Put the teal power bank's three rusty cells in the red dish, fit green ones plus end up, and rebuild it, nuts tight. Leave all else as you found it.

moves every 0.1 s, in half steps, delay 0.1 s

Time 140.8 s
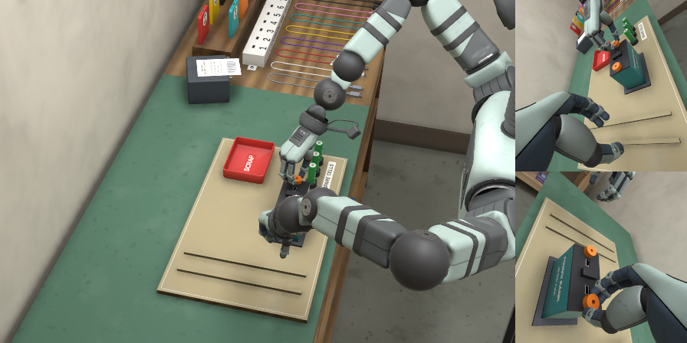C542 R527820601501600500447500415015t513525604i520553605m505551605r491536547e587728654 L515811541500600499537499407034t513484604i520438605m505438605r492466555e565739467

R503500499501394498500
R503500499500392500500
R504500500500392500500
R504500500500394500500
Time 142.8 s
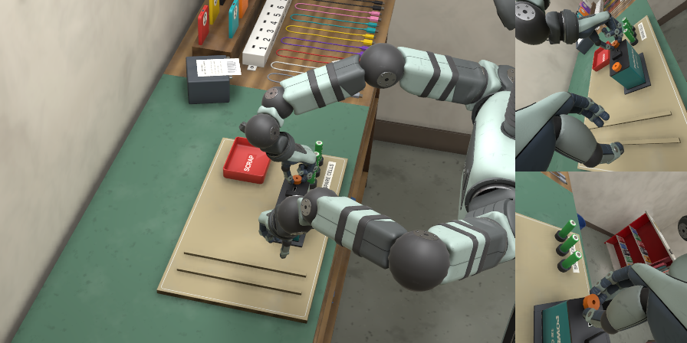C542 R527820601501600500589499545015t512524604i520553605m505552605r491536546e567747607 L515811541500600499537499407034t513484604i520438605m505438605r492466555e565739467

R504500500500508500500t501499500m500501500
R503500502500512500500i500501500
R503500502500528500500t500499500i500501500m500501500
R503500502500548500500t500497500i500503500m500503500
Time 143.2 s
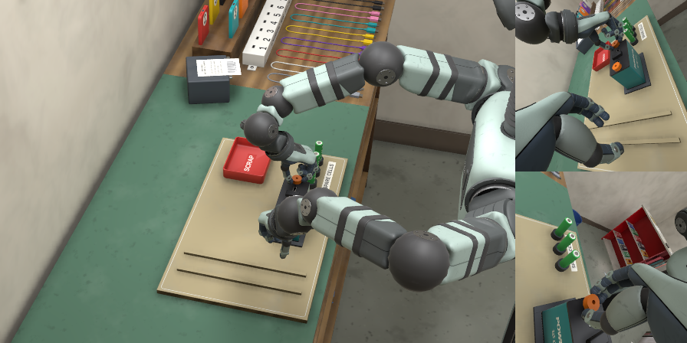C542 R527820600501600500594499534019t513523604i521555605m505553605r491536546e566747610 L515811541500600499537499407034t513484604i520438605m505438605r492466555e565739467

R502500504500574500500t500495500i500504500m500504500
R501498503501594503500t500496500
R502496504499602502500t500499500i500503500m500504500r500499503
R503496502500604500500r500499504
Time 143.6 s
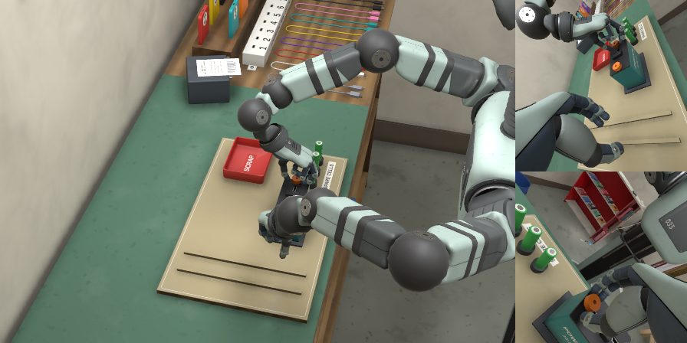C542 R527820601501600500596500471027t513519604i521559605m506557605r491536547e567745624 L515811541500600499537499407034t513484604i520438605m505438605r492466555e565739467

R502498501500604500500i499501500r500500505
R502498501500602500500r501499505
R502498501499602502500r501499504
R501496503499604502500r500499503
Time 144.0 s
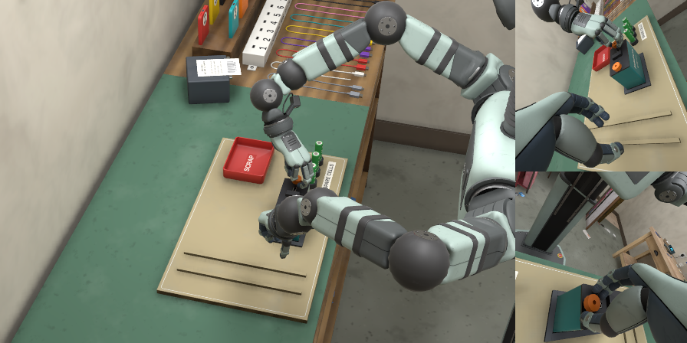C542 R527820601501600501548500412028t513519604i520560605m506559605r492534553e573738639 L515811541500600499537499407034t513484604i520438605m505438605r492466555e565739467

R502496504499604502500r500499502
R502498504499604502500
R502498501500604500500r500500501
R502498501500604500500e538474526
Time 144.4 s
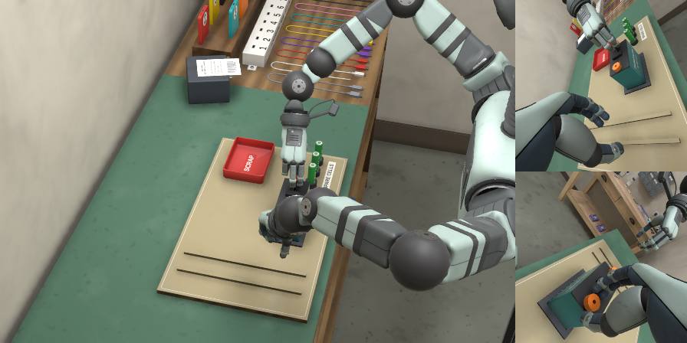C542 R527819601501600501472501404028t513519604i520560605m506559605r492534555e584729650 L515811541500600499537499407034t513484604i520438605m505438605r492466555e565739467

R502498501501604503500
R502498501501604503500
R502498501499604502500
R503498499499604502500
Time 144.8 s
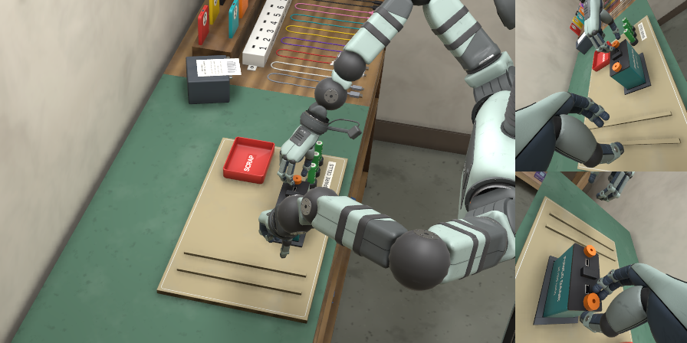C542 R527820601501600500413501451028t513519604i520560605m506559605r492534556e588722647 L515811541500600499537499407034t513484604i520438605m505438605r492466555e565739467

R501498498499604502500
R501498498500604500500
R503498499500604500500
R503498499501606503500
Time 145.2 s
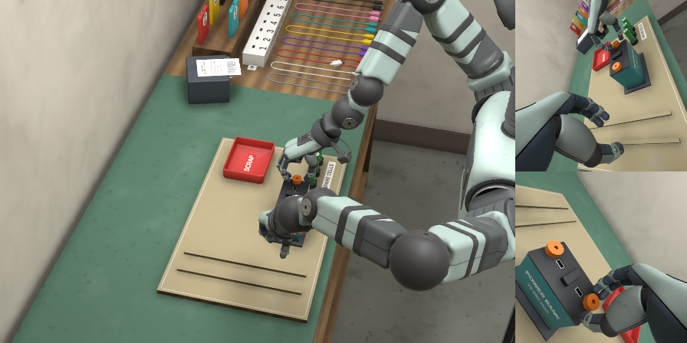C542 R527819601502600500403501525028t513519604i520560605m506559605r492534556e585718624 L515811541500600499537499407034t513484604i520438605m505438605r492466555e565739467

R502498501501606503500
R503500502499604502500
R503500502499588502500e465546454
R504500500500566500500
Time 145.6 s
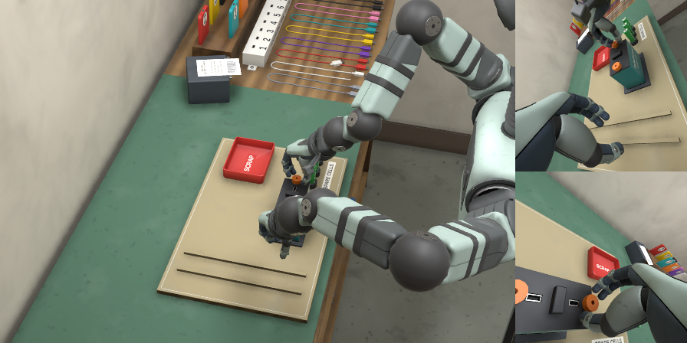C542 R527819601500600500445500584028t513519604i520560605m506559605r492534556e580724607 L515811541500600499537499407034t513484604i520438605m505438605r492466555e565739467

R505500503500538500500e480528487
hold
hold
hold
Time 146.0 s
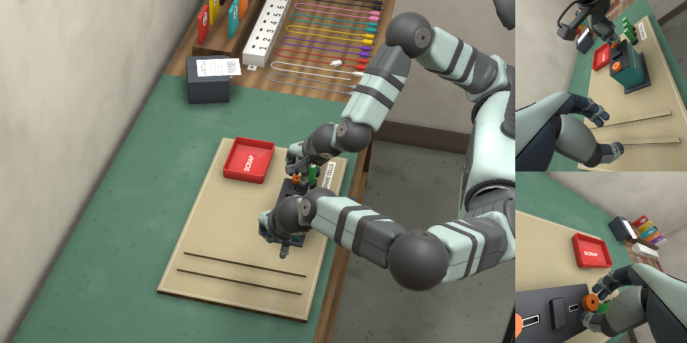C542 R528819601500600501460500592028t513519604i520560605m506559605r492534556e578728605 L515811541500600499537499407034t513484604i520438605m505438605r492466555e565739467

Ri500499500
Rt500504500i500495500m500496500
hold
Rt500504500i500495500
Rt500503500i500495500m500496500
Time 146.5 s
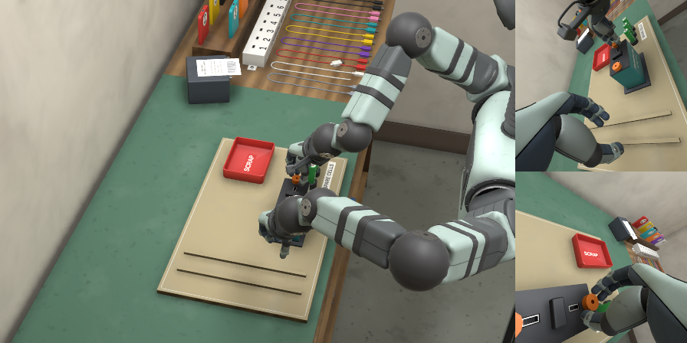C542 R527819601500600501460500591019t513523604i520555605m505555605r492534556e578728605 L515811541500600499537499407034t513484604i520438605m505438605r492466555e565739467

Rt500503501i500499500m500496501
Rt500499500i500499499m500499500
Rt500503499i500497499r500500499
Rt500508497i499494498m500498498r500500497
Rt500506498i499495499m500499499
R502498501500498500500i499495499m500498500
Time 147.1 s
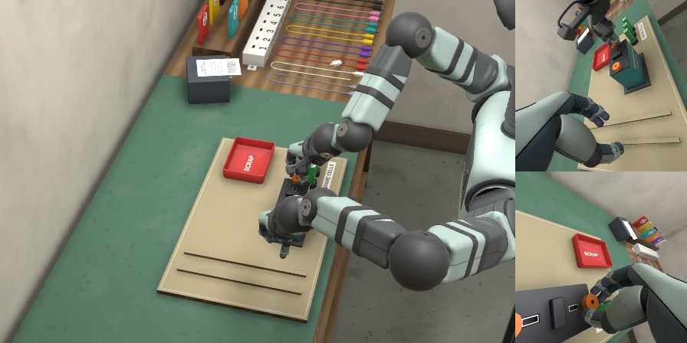C542 R527819601500600501460500591016t513525604i520554605m506553604r492534554e578728605 L515811541500600499537499407034t513484604i520438605m505438605r492466555e565739467

R502500501500480500500t501506499i499494499m500498500r500500498
R502500501500456500500t501507499r500500498
R501500503498426499500r500500498
R501500503498406499500m500498499r500500498
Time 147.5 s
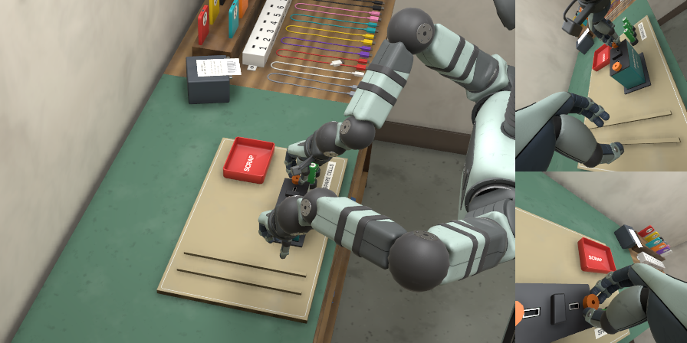C542 R527820601501600501440500580016t513525604i520554606m506552605r492534551e580723611 L515811541500600499537499407034t513484604i520438605m505438605r492466555e565739467

R501500503500398500500r500500498
R502500501500396500500
R502500501500396500500t500508498r500501498
R502500501500398500500t500510497i499493498m500497499e519520628
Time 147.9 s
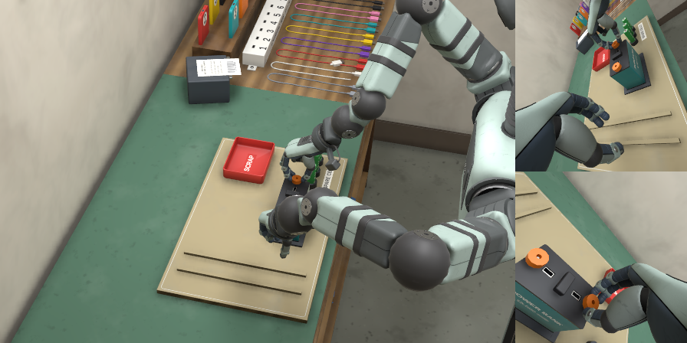C542 R527820601501600500401501517016t513525604i520554606m505552604r492534549e585719632 L515811541500600499537499407034t513484604i520438605m505438605r492466555e565739467

R502500501500396500500
R502502501500394500500r500501499
R502500501500394500500t501511497i499492498
R502500501500394500500r500501499
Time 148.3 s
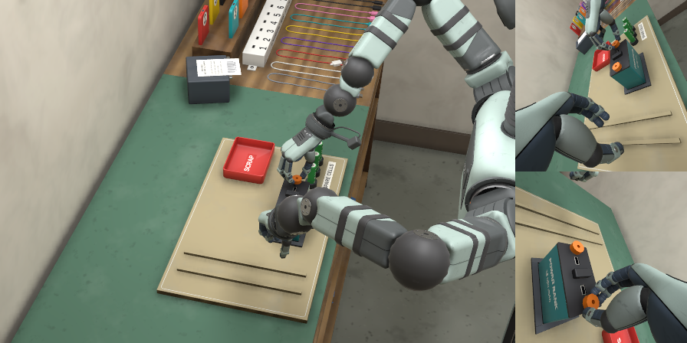C542 R527819601501600500418501443015t513525604i520554606m506552604r492535547e588726653 L515811541500600499537499407034t513484604i520438605m505438605r492466555e565739467

R503502499500392500500m499496499
R503502499500392500500
R503502499502394501500
R503502499503394499500
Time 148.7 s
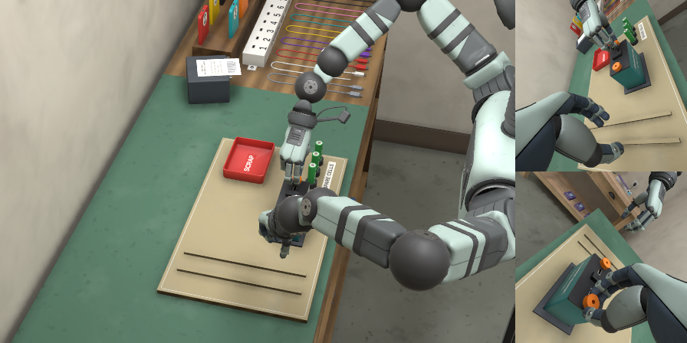C542 R527819601500600500482500402015t513526604i520554606m505552605r492536547e582733651 L515811541500600499537499407034t513484604i520438605m505438605r492466555e565739467

R504502498501394498500
R506502499501394498500
R506502499502394501500
R506502499502394501500
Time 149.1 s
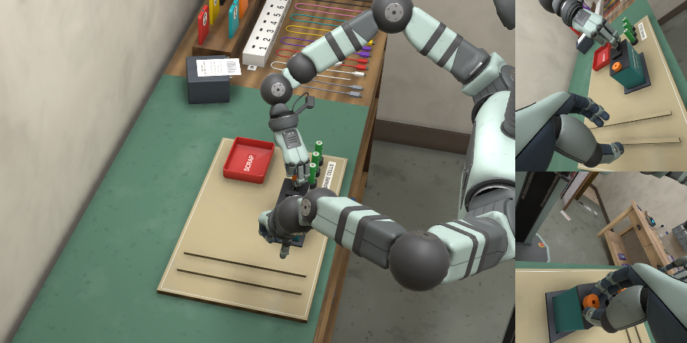C542 R527819601500600500557500418015t513526604i520554606m504552605r492536547e571739636 L515811541500600499537499407034t513484604i520438605m505438605r492466555e565739467

R506502499503394499500
R506504499503394499500
R507504500501394498500
R507504500501394498500e495516414
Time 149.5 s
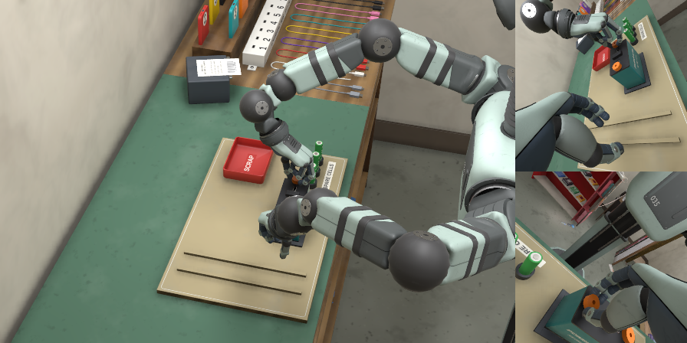C542 R527819601500600500599500483015t513525604i520553606m504552605r492536547e566746619 L515811541500600499537499407034t513484604i520438605m505438605r492466555e565739467

R506502499502410501500
R506502499502432501500e500514448
R504502500500460500500
R504504500500484500500t499511497m501498499
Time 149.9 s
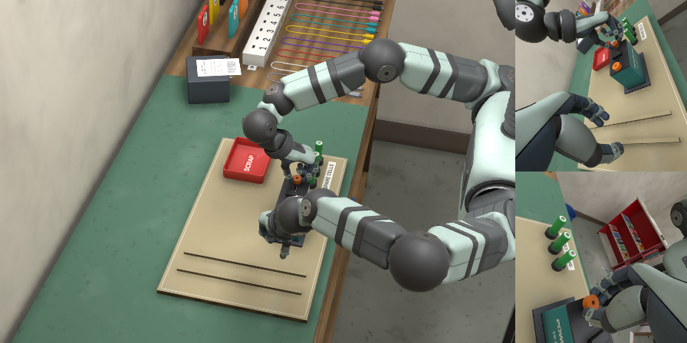C542 R527819601501600500591499541015t513524604i520553606m504551604r492536547e567747608 L515811541500600499537499407034t513484604i520438605m505438605r492466555e565739467

hold
hold
R503498502500500500500
hold
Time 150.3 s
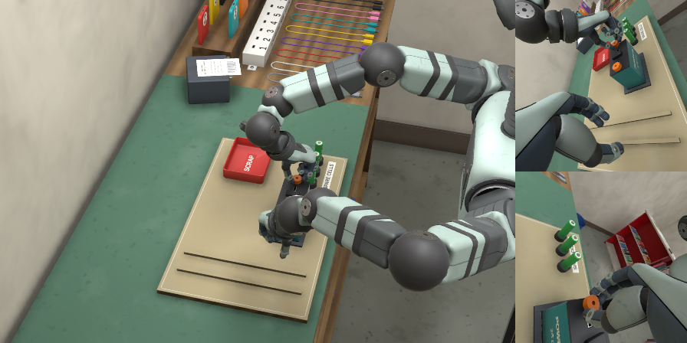C542 R527819601501600500589499545015t512524604i520552605m505551604r492536547e567747608 L515811541500600499537499407034t513484604i520438605m505438605r492466555e565739467

Rt502512497
hold
R503498502500500500500
hold
